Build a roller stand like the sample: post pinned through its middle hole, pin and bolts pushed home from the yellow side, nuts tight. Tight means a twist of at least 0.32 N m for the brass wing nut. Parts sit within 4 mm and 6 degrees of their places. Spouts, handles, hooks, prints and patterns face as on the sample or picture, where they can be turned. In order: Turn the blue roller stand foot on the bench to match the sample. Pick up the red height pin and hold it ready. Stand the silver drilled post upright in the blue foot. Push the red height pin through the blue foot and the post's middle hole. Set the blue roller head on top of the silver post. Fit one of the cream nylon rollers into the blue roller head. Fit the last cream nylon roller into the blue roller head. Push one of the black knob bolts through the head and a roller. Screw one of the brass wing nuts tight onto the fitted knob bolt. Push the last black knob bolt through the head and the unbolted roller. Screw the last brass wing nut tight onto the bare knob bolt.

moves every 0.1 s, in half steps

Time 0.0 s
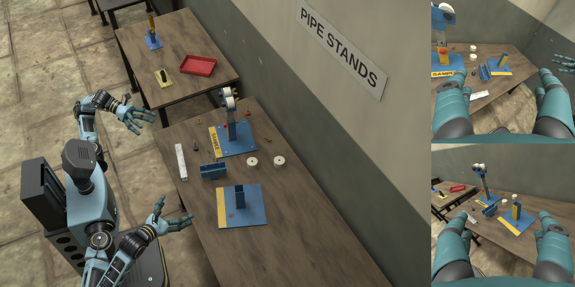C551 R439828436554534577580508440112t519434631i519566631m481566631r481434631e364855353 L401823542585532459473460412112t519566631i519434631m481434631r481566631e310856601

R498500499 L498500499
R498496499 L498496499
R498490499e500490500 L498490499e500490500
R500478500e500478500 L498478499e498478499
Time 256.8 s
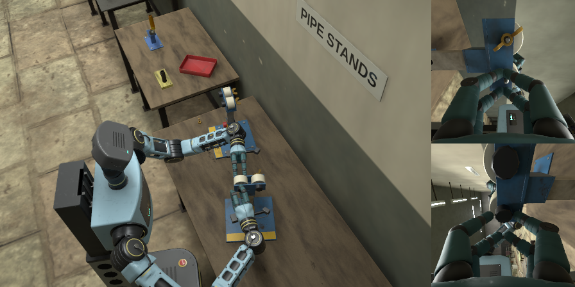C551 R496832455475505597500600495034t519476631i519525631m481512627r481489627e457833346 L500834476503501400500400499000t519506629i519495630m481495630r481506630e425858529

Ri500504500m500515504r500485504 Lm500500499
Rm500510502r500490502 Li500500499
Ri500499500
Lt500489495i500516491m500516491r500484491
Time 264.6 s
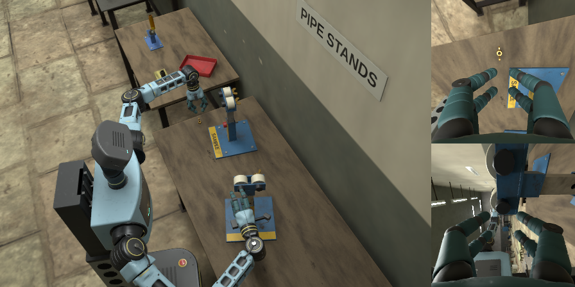C551 R496832449475505597500600495041t519472631i519529631m481528631r481472631e455832342 L451877612505600495598496521018t519517631i519483631m481483631r481517631e387815568

R496498492 L486586527513496511500e529520497
L491560514e520528497
R498498495 L495536502503500503500e512520496
Le509510499
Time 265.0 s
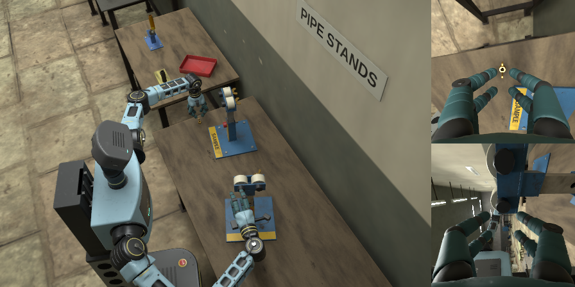C551 R496832449475505597500600495041t519472631i519529631m481528631r481472631e454832342 L449889616500600500597500522018t519517631i519483631m481483631r481517631e391818568

hold
hold
hold
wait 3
R498500495 L498496495
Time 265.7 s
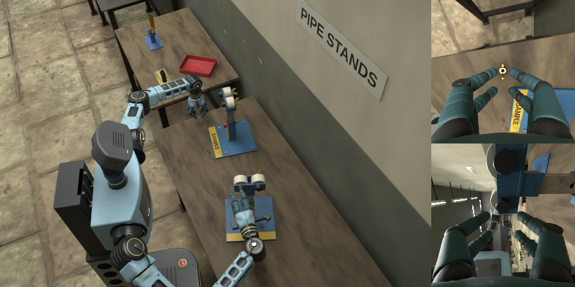C551 R496832448475505597500600495041t519472631i519529631m481528631r481472631e454832342 L449890616500600500598500522018t519517631i519483631m481483631r481517631e391819568

hold
hold
hold
hold
L497508497
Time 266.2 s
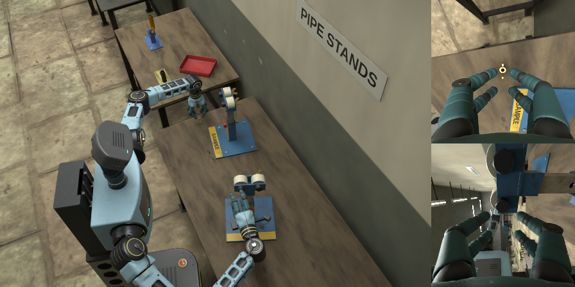C551 R496832448475505597500600495041t519472631i519529631m481528631r481472631e454832342 L449890616500600500598500522018t519517631i519483631m481483631r481517631e391818568

L497518497
L495534496
L498544495
L497548497
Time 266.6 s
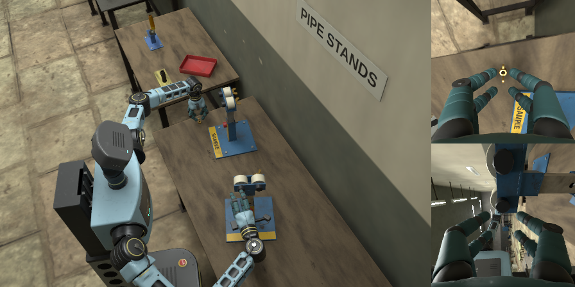C551 R496832448475505597500600495041t519472631i519529631m481528631r481472631e454832342 L449895615500600500598500522018t519517631i519483631m481483631r481517631e392821567

L499542497
L499530497
L499518497
L497508497
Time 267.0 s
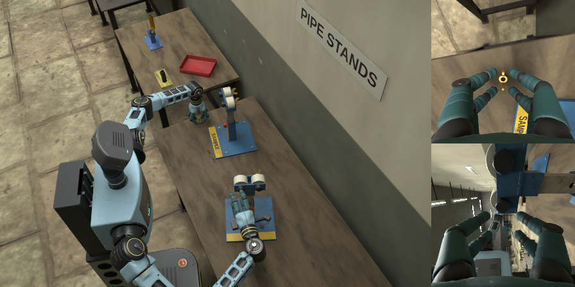C551 R496832448475505597500600495041t519472631i519529631m481528631r481472631e454832342 L449901615500600500598500522018t519517631i519483631m481483631r481517631e394826566

hold
hold
L499498497
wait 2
Lt500495500i500505500m500504500r500496500
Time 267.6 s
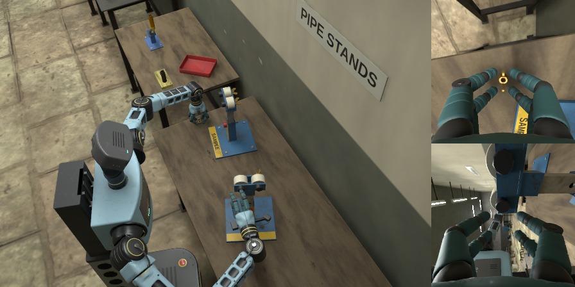C551 R496832448475505597500600495041t519472631i519529631m481528631r481472631e454832342 L449902615500600500598500522018t519517631i519483631m481483631r481517631e394826566

hold
Lt500495500i500505500m500504500r500496500
Lt500495500i500505500m500504500r500496500
Lt500495500i500505500m500504500r500496500
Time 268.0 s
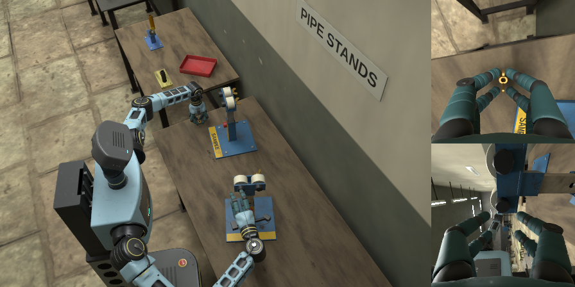C551 R496832448475505597500600495041t519472631i519529631m481528631r481472631e454832342 L449902615500600500598500522005t519510631i519489631m481488631r481512631e394826566

Lt500495500i500505500m500504500r500496500
Lt500495500i500505500m500504500r500496500
Lt500500499i500500499m500504500r500496500
Li500500499m500505500r500496500
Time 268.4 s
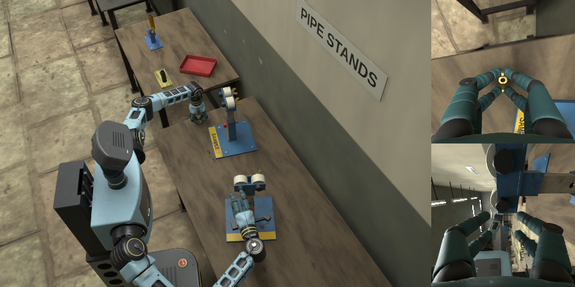C551 R496832448475505597500600495041t519472631i519529631m481528631r481472631e454832342 L449902615500600500598500522002t519508631i519490632m481491631r481509631e394826566

Lt500492496i500512495m500509496r500492496
Lt500480490i500528484m500524485r500476485
Lt500472483i500539471m500536471r500463471
Lt500471481i500541466m500538468r500461468
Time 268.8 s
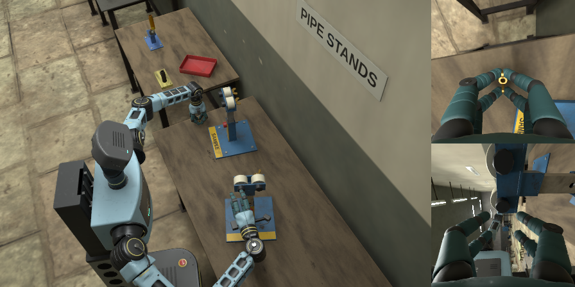C551 R496832448475505597500600495041t519472631i519529631m481528631r481472631e454832342 L449902615500600500598500522000t519506630i519492631m481493630r481507630e394826566

hold
Li500541466
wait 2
Le500514494
Le501534485
Le504552478
Le509560474
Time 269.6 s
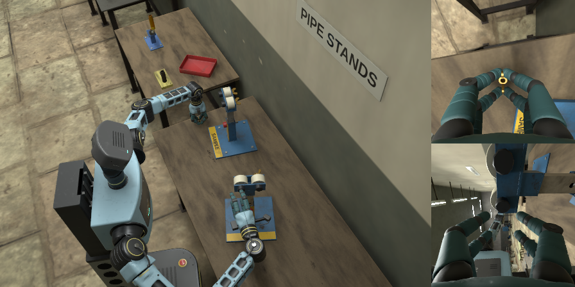C551 R496832448475505597500600495041t519472631i519529631m481528631r481472631e454832342 L449902615500600500598500522000t519506630i519492631m481493630r481507630e394830564

Le517562470
Le525560466
L499498497502500501500e532558463
L499498497e533548465
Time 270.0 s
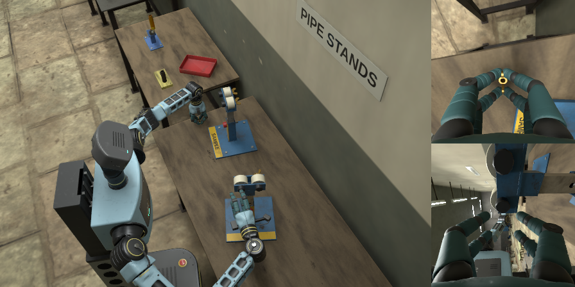C551 R496832448475505597500600495041t519472631i519529631m481528631r481472631e454832342 L449902615500600500598500522000t519505630i519492631m481493630r481507630e397841559

Le525530477
hold
hold
hold
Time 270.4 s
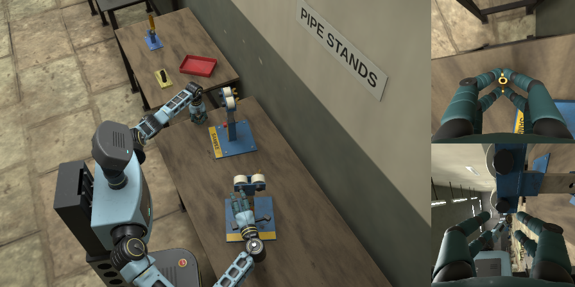C551 R496832448475505597500600495041t519472631i519529631m481528631r481472631e454832342 L449902615500600500598500522000t519506630i519492631m481493630r481507630e400844556

R499498497503500492500e504494501 L498486499
R499498496502500484500 L499472497e491488507
R502500494502500471500 L498440493497494497500e474474519
R502500494501502460500 L500410483494484494500e464470523
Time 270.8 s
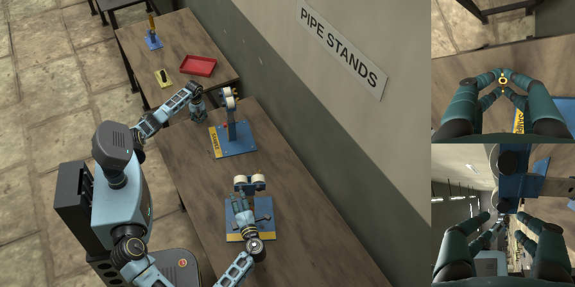C551 R496832448475505597506600496041t519472631i519529631m481528631r481472631e454831341 L449899615500600500597500522000t519506630i519492631m481493630r481507630e398843557

R502500494502502452500 L502382469486468485500e461472520
R502500494501502448500 L506368453479454480500e458472517
R503502492501502448500 L510364440473442476500e452468517
R505502493501502448500 L514366429466436475500t500473482m500538467e450466516
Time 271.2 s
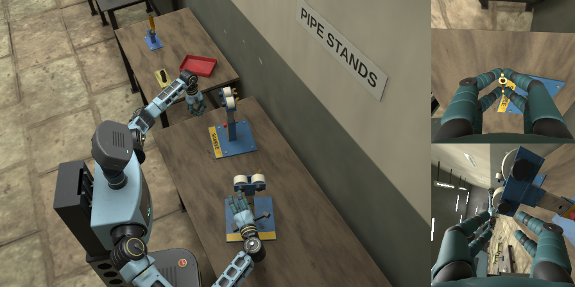C551 R497833447479512597537593496041t519472631i519529631m481528631r481472631e454831340 L450877609512599492589493545000t519505630i519492631m481493630r481507630e390838560

R505502493501500449500 L520370420460434475500e453466513
R505502493501500449500 L524376413454434475500e454468509
R505502493501500449500 L528382408448434478500e457468508
R503500492501500448500 L533388401443436480500e460472505
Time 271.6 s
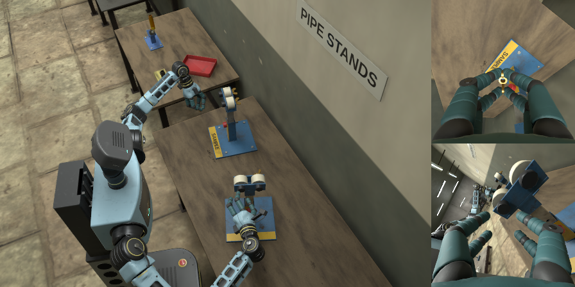C551 R498833447484517597563578497041t519472631i519529631m481528631r481472631e453830339 L455856595532592478563497577000t519506630i519492631m481493630r481507630e381833562

R503500492500500447500 L536392396440442483500e474486501
R503502492499500449500 L538396392436446488500
R505502493499500449500 L542404387434452494500
R505502493499500449500 L544410386431456497500
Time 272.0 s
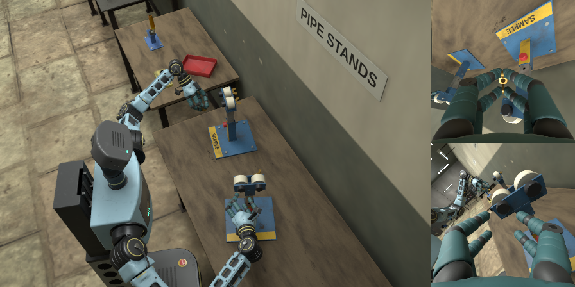C551 R499834446490522597584554497041t519472631i519529631m481528631r481472631e451830338 L462838577548579462535523591000t519506630i519492631m481493630r481507630e379832562

R503502492499498449500 L548418381429464503500
R502500494497498448500 L549422379427470508500
R502500494497498448500 L552428376424476516500
R501502496497498448500 L553434374424482522500
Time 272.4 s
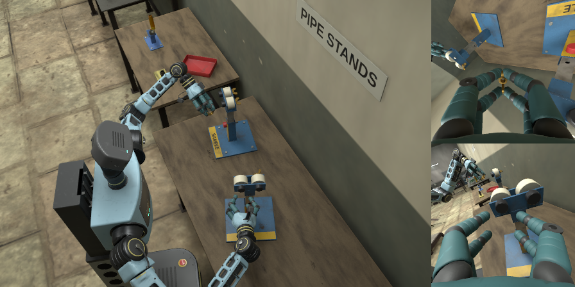C551 R500834445496525597596526497041t519472631i519529631m481528631r481472631e450831337 L471825556555562443516559579000t519506630i519492631m481493630r481507630e382833562

R504502495497498448500 L556442371426488531500e535478514
R504502495496498450500 L556450369425494537500
R504502495496498450500 L560458366427500544500
R501502496494498449500 L559466368432506548500
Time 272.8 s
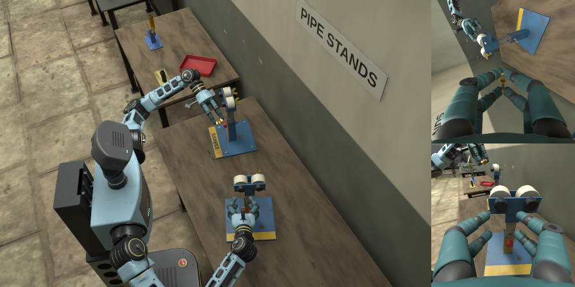C551 R501835444503528596600496498041t519472631i519529631m481528631r481472631e448831335 L481816534546544423496588548000t519506630i519492631m481493630r481507630e388827565

R501500496494498456500 L552478383441508547500
R501500498496500463500 L543490407453506543500
R501500498497500467500 L538498422461504539500
R500502500495498465500 L540508416459508543500t500473483r500462467
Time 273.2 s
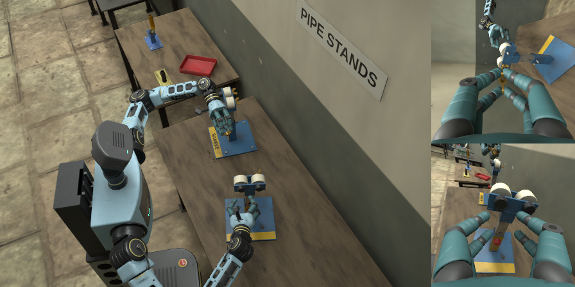C551 R502835444510529595596472499041t519472631i519529631m481528631r481472631e447831334 L489813515533529410473594521000t519506630i519492631m481493630r481507630e397817568

R502502501495498460500 L547522396456514554500
R503502503494498458500 L551546384453522562500
R502502507495498460500 L547570383455524567500
R500500517496498469500 L535584396461524563500
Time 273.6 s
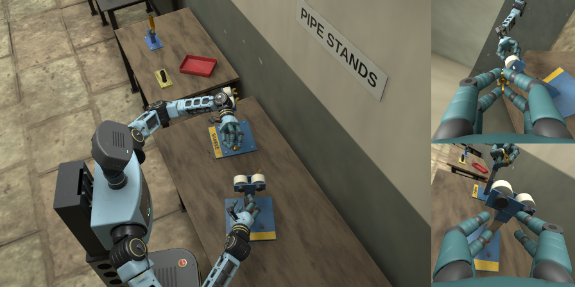C551 R503836445516529594586450501041t519472631i519529631m481528631r481472631e446831334 L496820498515512402444583502000t519506630i519492631m481493630r481507630e414831560

R496500528 L521586410470520555500
R495498532499500491500 L508568429480514538500
R495498528 L502540446491508520500
R496498518e514496509 L500516464
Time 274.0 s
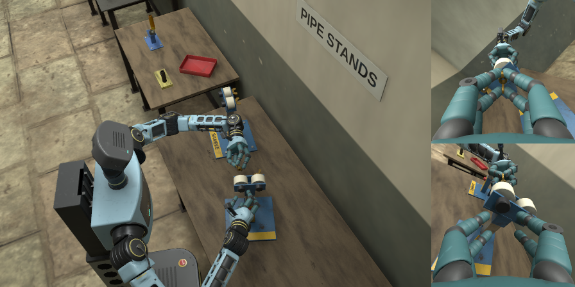C551 R503836450518529594582443502041t519472631i519529631m481528631r481472631e448833337 L499832485503501400424565498000t519506630i519492631m481493630r481507630e422839552

L498504480499500502500
hold
hold
hold
hold
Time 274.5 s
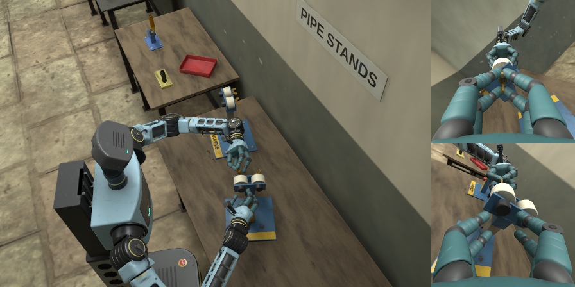C551 R503836451518529594582443502041t519472631i519529631m481528631r481472631e449832337 L499832482503500400424565498000t519506630i519492631m481493630r481507630e422839552

hold
R497498501 L497500501
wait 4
R497498503 L499498497t500474484m500538466
R497498508 L500498494
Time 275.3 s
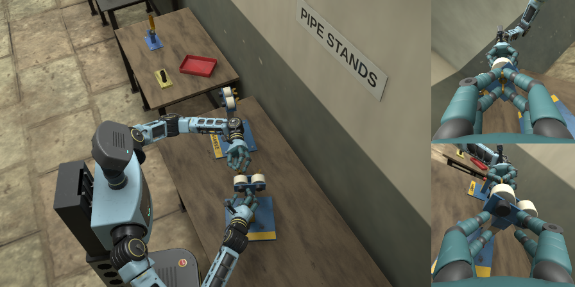C551 R503836451518529594582443502041t519472631i519529631m481528631r481472631e450832337 L499833482503500400424565498000t519506630i519492631m481493630r481507630e422839552

R498500512 L500498489
R497500514 L501498485500502500500
R497500514 L501498485
R495498513 L500498487
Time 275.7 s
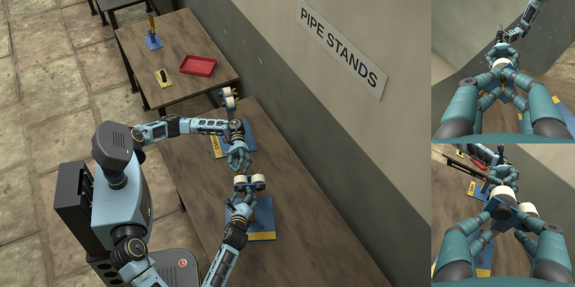C551 R503836454518529594582443502041t519472631i519529631m481528631r481472631e451832339 L500833480502500400424565498000t519506630i519492631m481494630r481507630e423840551

L497498490
R497498503 L496498492
hold
hold
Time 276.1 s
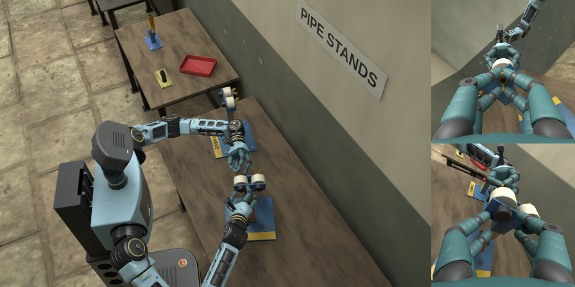C551 R502836455518529594582443502041t519472631i519529631m481528631r481472631e451832339 L500833479502500400424565498000t519506630i519493631m481494630r481507630e424840550

hold
L498498499
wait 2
Rt500511500i500488500m500489500r500511500
hold
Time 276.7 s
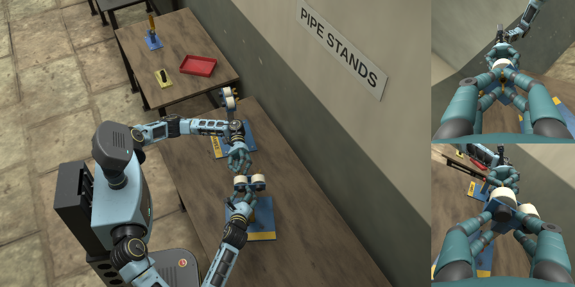C551 R502836455518529594582443502031t519477631i519524631m481523631r481477631e451832339 L500832479502500400424565498000t519506630i519493631m481494630r481507630e424840550

Rt500511500i500488500m500489500r500511500
Rt500501500i500494500m500495500r500505500
Rt500511496i500482493m500486494r500514494
Rt500523489i500467482m500472484r500528484
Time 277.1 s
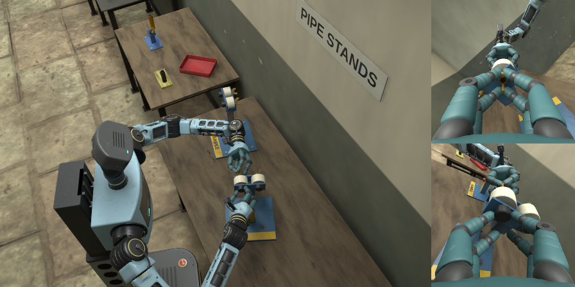C551 R502836455518529594582443502024t519480631i519519632m481510628r481490628e451832339 L500832479502500400424565498000t519506630i519493631m481494630r481507630e424840550

Rt499531483i500458471m500464474r500536474
Rm500474481r500526481
Rt500531484i500456470m500473481r500527481
hold
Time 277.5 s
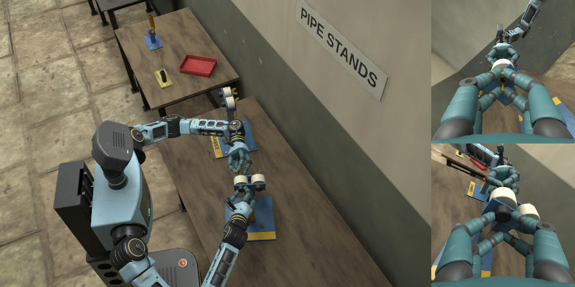C551 R502836455518529594582443502022t519481630i519519631m481505626r481495625e452832339 L500832479502500400424565498000t519506630i519493631m481494630r481507630e424840550

hold
hold
hold
hold
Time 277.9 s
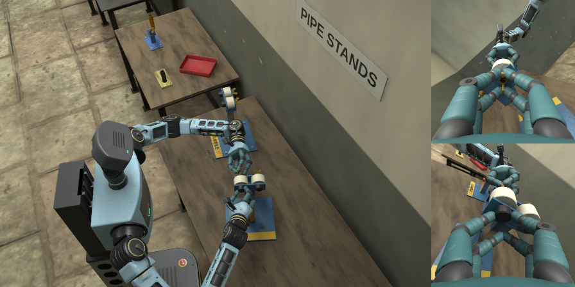C551 R502836455518529594582443502022t519481630i519519631m481505626r481495626e452832339 L500832479502500400424565498000t519506630i519493631m481494630r481507630e424840550

R497498503 L498498499
R498498506 L497498497
hold
Lt500474484i500540467m500538465r500461466
L498500495500500500500
hold
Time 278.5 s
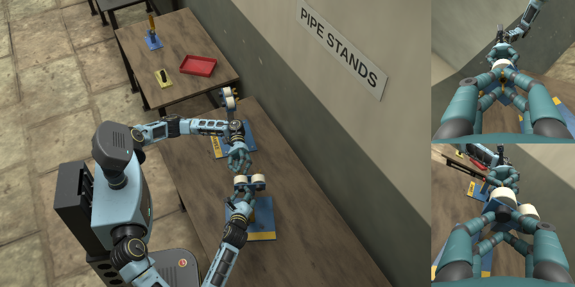C551 R503836455518529594582443502022t519481630i519519631m481505626r481495626e452833340 L500832479503500400424564498000t519506630i519493631m481494630r481507630e424840551

hold
R492502504497500544500 L498498495502500465500
R488504504497500588500 L498498495502500429500
R485502505496500619500 L498498495503500401500
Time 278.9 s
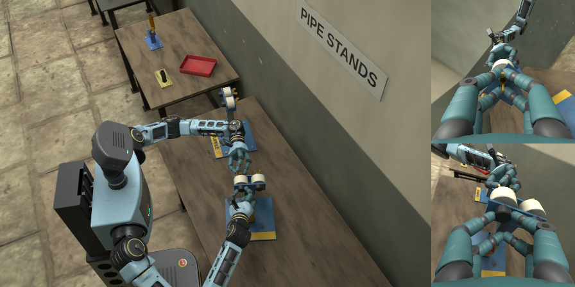C551 R502836455509533594595469502022t519481630i519519631m481505626r481495626e453832341 L500832479503500400441581498000t519506630i519493631m481494630r481507630e424841550

R483500505495500630500 L498500495504500393500e502528475
R483498505494498631500 L498500493504500391500
R483494505495498634500 L498500493502500391500
R483492505495498634500 L498498493502502391500
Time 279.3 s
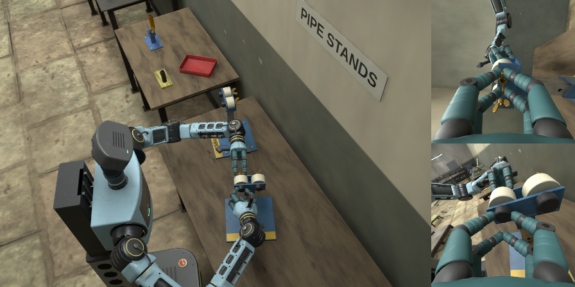C551 R499836455482531593590544503022t519481630i519519631m481505626r481495626e458832346 L500832479503500400500600500000t519506630i519493631m481494630r481507630e424845546

R483490505495500634500 L498498493502502391500
R486488504495500634500e517508531 L498500493504500391500
R488488504495498634500e512510527 L496500492502500391500
R492486504495498634500 L496498492502500391500
